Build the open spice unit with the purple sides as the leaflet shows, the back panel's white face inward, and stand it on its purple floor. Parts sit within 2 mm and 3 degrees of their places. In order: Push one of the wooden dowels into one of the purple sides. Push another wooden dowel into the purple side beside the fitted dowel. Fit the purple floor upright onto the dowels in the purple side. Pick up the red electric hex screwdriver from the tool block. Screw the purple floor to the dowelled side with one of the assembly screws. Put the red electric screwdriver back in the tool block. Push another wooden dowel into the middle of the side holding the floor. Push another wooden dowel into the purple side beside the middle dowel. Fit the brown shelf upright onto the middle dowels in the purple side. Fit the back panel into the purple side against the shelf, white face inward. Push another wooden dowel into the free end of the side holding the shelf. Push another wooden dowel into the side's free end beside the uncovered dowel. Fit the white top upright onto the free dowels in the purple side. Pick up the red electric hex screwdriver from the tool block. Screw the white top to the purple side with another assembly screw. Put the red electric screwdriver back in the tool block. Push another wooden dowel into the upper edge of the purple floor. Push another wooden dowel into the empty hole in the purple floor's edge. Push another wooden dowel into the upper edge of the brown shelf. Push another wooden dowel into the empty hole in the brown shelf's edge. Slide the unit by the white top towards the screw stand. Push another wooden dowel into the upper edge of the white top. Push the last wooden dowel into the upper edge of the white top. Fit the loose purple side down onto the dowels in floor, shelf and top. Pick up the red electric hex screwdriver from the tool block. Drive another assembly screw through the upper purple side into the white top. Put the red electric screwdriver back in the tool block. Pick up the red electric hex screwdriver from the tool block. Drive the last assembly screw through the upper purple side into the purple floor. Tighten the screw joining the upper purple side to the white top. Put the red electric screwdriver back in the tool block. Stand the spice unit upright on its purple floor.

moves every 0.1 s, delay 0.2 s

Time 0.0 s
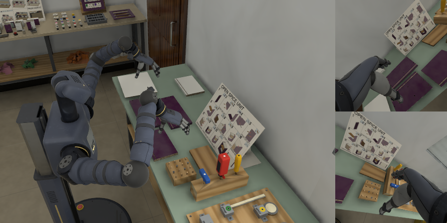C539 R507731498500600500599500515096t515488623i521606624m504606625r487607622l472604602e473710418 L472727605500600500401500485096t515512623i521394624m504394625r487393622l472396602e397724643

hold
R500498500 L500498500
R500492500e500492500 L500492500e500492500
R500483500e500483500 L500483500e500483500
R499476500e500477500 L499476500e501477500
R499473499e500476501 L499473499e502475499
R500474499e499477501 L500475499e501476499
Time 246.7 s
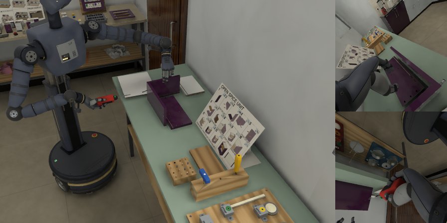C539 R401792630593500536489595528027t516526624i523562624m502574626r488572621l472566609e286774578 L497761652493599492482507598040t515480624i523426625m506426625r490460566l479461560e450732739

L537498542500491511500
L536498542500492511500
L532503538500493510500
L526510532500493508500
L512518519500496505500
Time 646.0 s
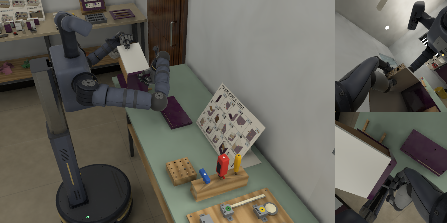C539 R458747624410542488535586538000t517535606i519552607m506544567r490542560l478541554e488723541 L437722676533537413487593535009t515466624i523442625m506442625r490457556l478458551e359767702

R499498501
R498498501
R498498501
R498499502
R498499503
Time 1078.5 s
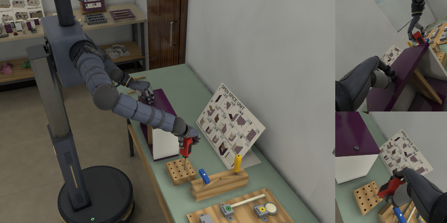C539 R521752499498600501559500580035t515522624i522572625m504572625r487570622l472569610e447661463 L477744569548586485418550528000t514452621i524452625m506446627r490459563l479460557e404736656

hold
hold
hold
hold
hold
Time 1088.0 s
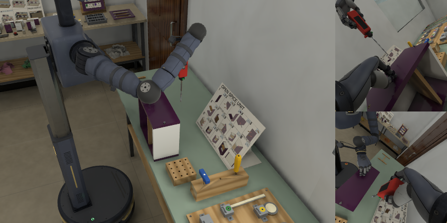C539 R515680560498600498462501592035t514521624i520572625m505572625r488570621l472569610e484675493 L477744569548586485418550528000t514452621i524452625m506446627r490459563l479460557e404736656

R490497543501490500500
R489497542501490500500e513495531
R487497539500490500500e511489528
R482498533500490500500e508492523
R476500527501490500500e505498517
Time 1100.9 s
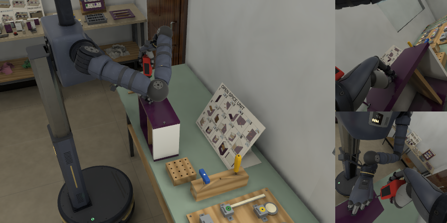C539 R472703593496600495423500564032t497523622i524565625m507575625r486570622l472566610e490686511 L477744569548586485418550528000t514452621i524452625m506446627r490459563l479460557e404736656

R502500499
R502501499500503500500
R502502498
hold
R502503499t531553472i496476490m498478493r501493498
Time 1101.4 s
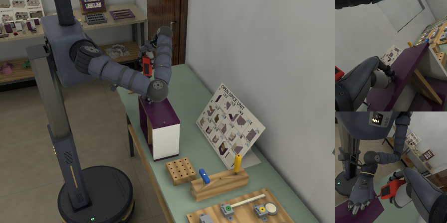C539 R472703593496600495423500564032t498523622i524566625m506575625r486570621l472566610e490686511 L477744569548586485418550528000t514452621i524452625m506446627r490459563l479460557e404736656

R502504499500503500500
hold
R502505498
hold
R502506499499502501500
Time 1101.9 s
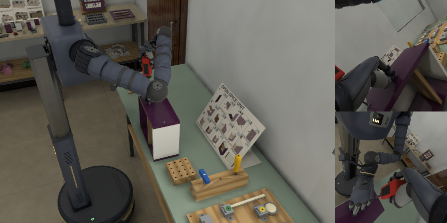C539 R472703592496600495424500564033t500523622i522567625m506575625r485570621l472566610e490686510 L477744569548586485418551528000t514452621i524452625m506446627r490459563l479460557e404736656

R502507499
R503508499
R503508498500503501500
R503509498
R502510499499503502500
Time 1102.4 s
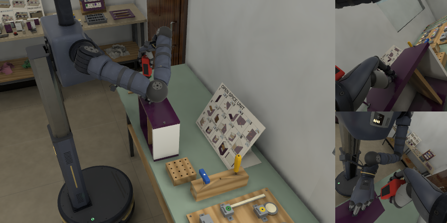C539 R472703592496600495423500564033t499523622i522567625m506575625r485570621l472566610e490686510 L477744569548586485418551528000t514452621i524452625m506446627r490459563l479460557e404736656

R502510499t521551475m498480494r502493499
R503511499
R503512498
Rt529548479r502491498
R505512498498503501500
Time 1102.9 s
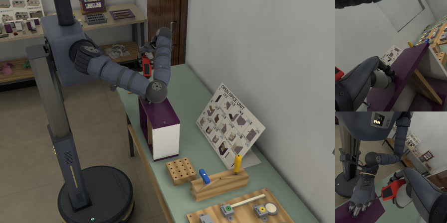C539 R471703592494600496423498564028t488526618i521563624m507575625r486573622l472566610e490687509 L477744569548586485418551528000t514452621i524452625m506446627r490459563l479460557e404736656

R505512499t532546481r502491498
hold
hold
Rr501492498
hold
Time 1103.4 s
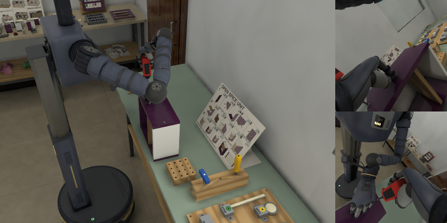C539 R470704591493600495422497563023t483529616i521561624m508574625r487575622l472566610e489687509 L477744569548586485418551528000t514452621i524452625m506445627r490459563l479460557e404736656

hold
hold
hold
hold
hold
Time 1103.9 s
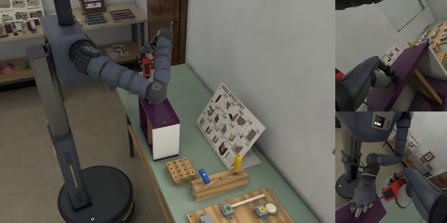C539 R470704591492600495422497563023t482529615i521560624m509574625r487575621l472566610e489687509 L477744569548586485418551528000t514452621i524452625m506445627r490459563l479460557e404736656

hold
R506510500
hold
hold
hold
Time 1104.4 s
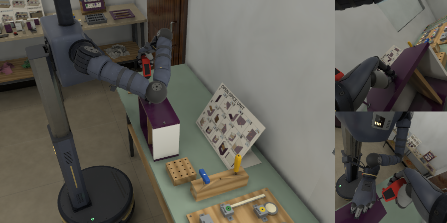C539 R470704591492600495422497563023t482529615i521560623m509574625r487575621l472566610e489688509 L477744569548586485418551528000t514452621i524452625m506445627r490459563l479460557e404736656

hold
hold
hold
hold
hold
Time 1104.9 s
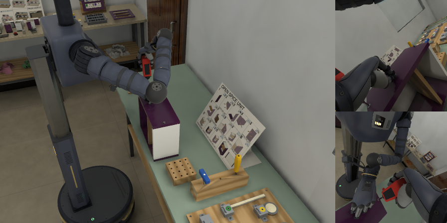C539 R470704591492600494422497563023t482529615i521560623m509574625r487575621l472566610e489688509 L477744569548586485418551528000t514452621i524452625m506445627r490459563l479460557e404736656

hold
hold
hold
hold
hold
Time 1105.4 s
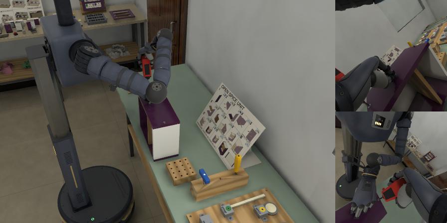C539 R470705591492600494422497563023t482529615i521560623m509574625r487575621l472566610e489688509 L477744569548586485418551528000t514452621i524452625m506445627r490459563l479460557e404736656

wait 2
R506509500
R505510500
R505511500t536543484r501493499
R505511500499505499500
R505512500
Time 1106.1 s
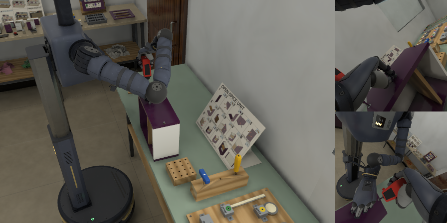C539 R470705591492599494422497562022t481530615i521560623m509574625r487575621l472566610e489688509 L477744569548586485418551528000t514452621i524452625m506445627r490459563l479460557e404736656

hold
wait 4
R505510500t535540488i499484493m496481495r501493499
R504508500500504499500t535538490i499485494m495482496r501494499
R503506500500503500500t535536491i499486494m495483496
R503504500500502500500t534535492i499487495
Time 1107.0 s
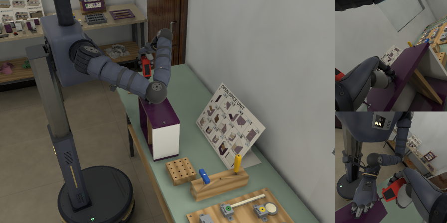C539 R470705591492599494422497563022t481530615i521560623m509574625r487576621l472566610e489688509 L477744569548586485418551528000t514452621i524452625m506445627r490459563l479460557e404736656

R502502500500502499500t534534493i499488495
R501500499500502499500t534534493m496484496r501495499
Rt533534493
hold
hold
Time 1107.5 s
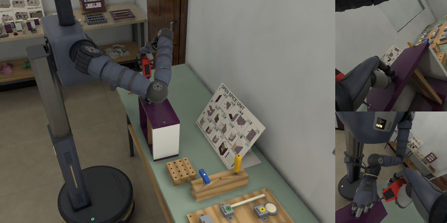C539 R470704591491599493421497561023t482529616i521560624m509574626r487576621l472566610e490688510 L477744569548586485418550528000t514452621i524452625m506446627r490459563l479460557e404736656

R502502500t534542485i499483492m496482494r501494499
R502504500t534544483i499482491m496481493
R502505499500504499500r501493499
R502507498
R503508499500504499500
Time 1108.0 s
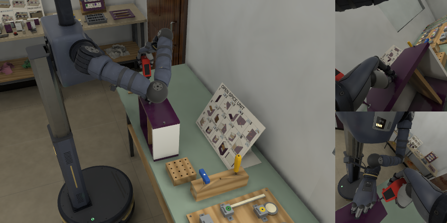C539 R470704591491599493421497561022t482529616i521560624m509574626r487576621l472566610e490688510 L477744569548586485418550528000t514452621i524452625m506446627r490459563l479460557e404736656

R503510499
R504511499499504499500
R504513499
R504514498
R505515498499504500500
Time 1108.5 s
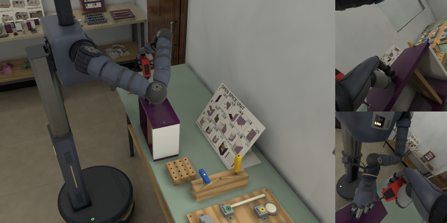C539 R470705591491599494423497563022t482530615i521560623m509574625r487576621l472566610e489688509 L477744569548586485418551528000t514452621i524452625m506446627r490459563l479460557e404736656

hold
hold
R504515499498503499500
hold
hold
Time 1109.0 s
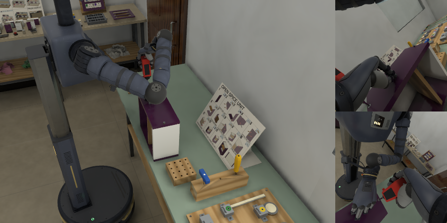C539 R470705591491599495423497564021t481530615i521559623m510574625r487576621l472566610e489688508 L477744569548586485418551528000t514452621i524452625m506445627r490459563l479460557e404736656

R505515498
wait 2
R504512499t536541486i499484493m495481495
R503510499498502500500t535538489i499485494m495482496r500494499
R503507499499502500500t535536490i498487494
R502505499t534535492i498488495m495483496
R502502499500502500500t534534492
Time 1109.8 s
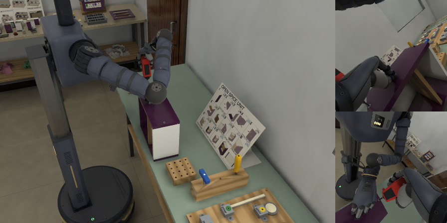C539 R470705591491599494423497564021t481530615i522559623m510574625r487576621l472566610e489688509 L477744569548586485418551528000t514452621i524452625m506445627r490459563l479460557e404736656

R501500499t534533493r501495499
R501500500500502499500i498488495m495484495
hold
Rt533533493i498489495
hold
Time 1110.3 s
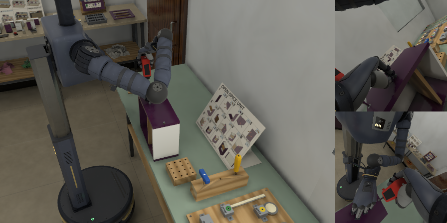C539 R470704591491599493422497563023t482529616i522560624m509574626r487576621l472566610e489688509 L477744569548586485418550528000t514452621i524452625m506446627r490459563l479460557e404736656

Rt533533493
hold
R501500499
R501495499501502500500
R502489500500501500500
R505482502t532532494m496485496
R507475503t533533493m496484495
R512476503t525536490i499483494e506486505
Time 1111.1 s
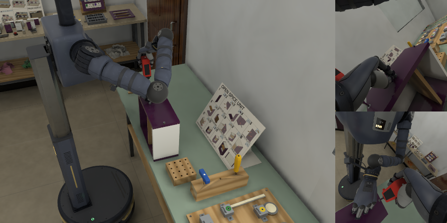C539 R470704590490599492421497561024t483528616i521561624m508574626r487576621l472566610e490688510 L477744569548586485418550528000t514452621i524452625m506446627r490459563l479460557e404736656

R520480503501504500500t517538487i499479493m498484495r502498500
R532485502501509502500t511538486
R541490499501514502500t509538486
R544493495500516502500t508538486
R543494492500517503500
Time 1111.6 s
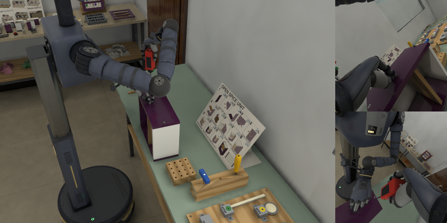C539 R478692592489599494426496567033t499524622i523568625m506576626r486572621l472566610e492682513 L477744569548586485418550528000t514452621i524452625m506446627r490459563l479460557e404736656

R538495485501518502500t511536488i498480493
R533496477501518501500
R524497467500517501500t513534489i498482493m499483495
R516499460500516501500e480494461
R511500457500515500500e475491457
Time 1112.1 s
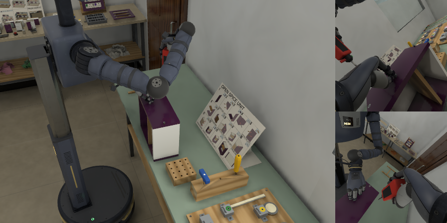C539 R499689587484599499451493587029t490526619i522565625m506576626r486575622l472566610e490680506 L477744569548586485418550528000t514452621i524452625m506446627r490459563l479460557e404736656

R508500456500514499500t514533491i498484494r502495499e472489458
R507500456500513500500e470489461
R508500457500513500500e468488464
R508500457500513500500
R507500457500513500500m499485496
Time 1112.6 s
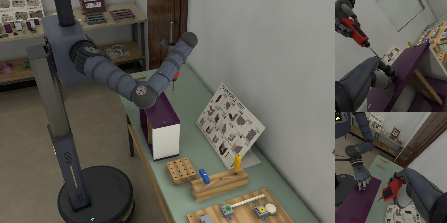C539 R504689564484599504477493597027t487526618i521563624m507575626r487576622l472566610e477676484 L477744569548586485418550528000t514452621i524452625m506446627r490459563l479460557e404736656

R503501458500514500500
R498502461500514500500e458475473
R490503466500513500500e455474476
R484505472500512500500
R480505478500512500500
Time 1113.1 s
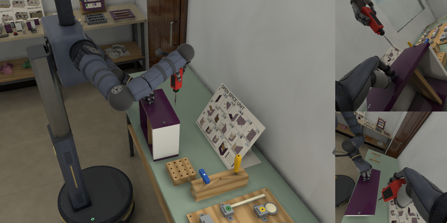C539 R506690542485599508503492600027t486527618i521563624m508574626r487576622l472566610e457664467 L477744569548586485418550528000t514452621i524452625m506446627r490459563l479460557e404736656

R478507481500511501500
R480508484500509500500
R483510487500507500500
R490513492500505500500
R498515496
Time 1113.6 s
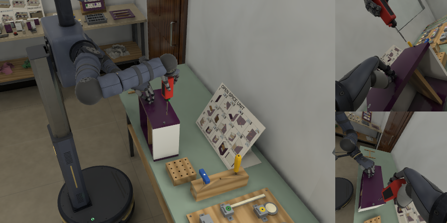C539 R495693530487599511523492597027t486527618i521563624m508574626r487576622l472566610e432651459 L477744569548586485418550528000t514452621i524452625m506446627r490459563l479460557e404736656

R502510499
hold
R502500500
hold
hold
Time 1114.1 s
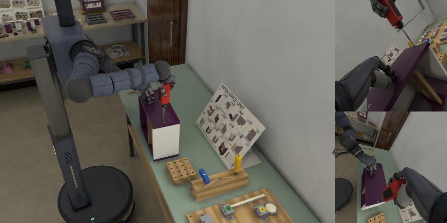C539 R492698528488599511528492596027t486527618i521563624m508574626r487576622l472566610e427649459 L477744569548586485418550528000t514452621i524452625m506446627r490459563l479460557e404736656

R502500500
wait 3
R503502499
R503503498
R503504499
R502503499
R502503500
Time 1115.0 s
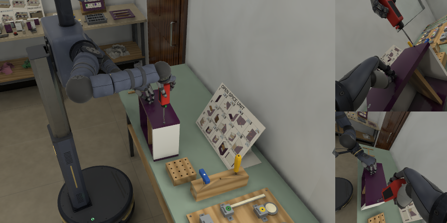C539 R492699528488599511527492596027t486527618i521563624m508574626r487576622l472566610e427650459 L477744569548586485418550528000t514452621i524452625m506446627r490459563l479460557e404736656

R502502500
R502502500
R502502499
R502502499
R502502500
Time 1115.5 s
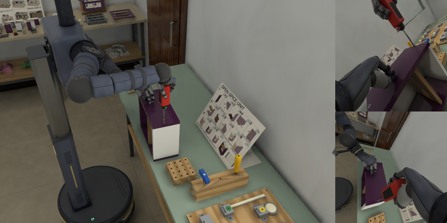C539 R492700528488599511527492596027t486527618i521563624m508574626r487576622l472566610e427650459 L477744569548586485418550528000t514452621i524452625m506446627r490459563l479460557e404736656

R502502500
R502503500
hold
R502504499
hold
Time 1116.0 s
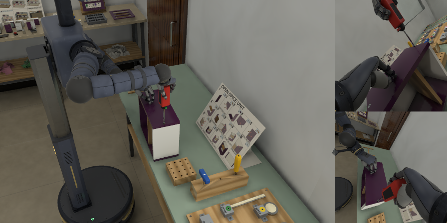C539 R492701528488599511528492596026t485527618i521562624m508574626r487576622l472566610e427650459 L477744569548586485418550528000t514452621i524452625m506446627r490459563l479460557e404736656

Ri499487495m498487496
hold
hold
hold
R502501500
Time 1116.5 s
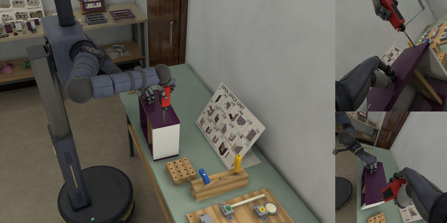C539 R492702527488599511528492596026t485527617i521562624m508574626r487576622l472566610e427650459 L477744569548586485418551528000t514452621i524452625m506446627r490459563l479460557e404736656

hold
hold
R502502499t523536489i499486494m497485495
R501503499499501501500t525542485i499483493m497483495r501493499
R501504499t526543484i499482492
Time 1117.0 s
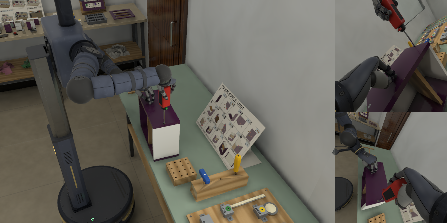C539 R492702528488599511527492596024t483528616i521561624m509574626r488576622l472566610e428650459 L477744569548586485418550528000t514452621i524452625m506446627r490459563l479460557e404736656

R501505500r500492499
Rm496482494
R501506499499501501500
R502507498t528540485
R502508498499502502500
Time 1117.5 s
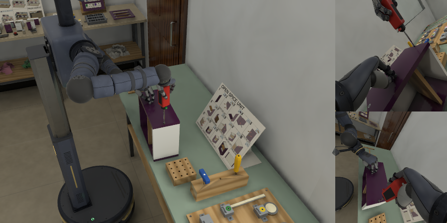C539 R492702528487599511526493596022t482530615i523560623m510574626r488577622l472566610e428650459 L477744569548586485418551528000t514452621i524452625m506445627r490459563l479460557e404736656

R502509498
R501510498
R501511498498501502500t529540486m495480494r501491498
R502512498t535541485i497482492m494480493r500493499
R503513498
